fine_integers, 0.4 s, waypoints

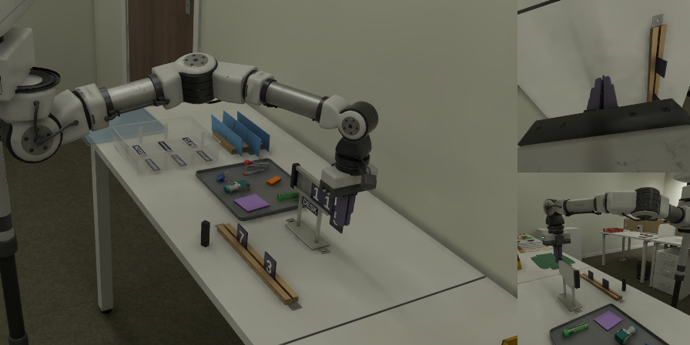R 876 -27 134, -1 0 -100, -90 -43 1, 3. Camera 571 -1237 846, 9 89 -45, 100 -7 7
87568,-2678,13390,26581,-16687,-116,302

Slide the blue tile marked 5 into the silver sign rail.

88749,72,13390,26641,-16829,42,2
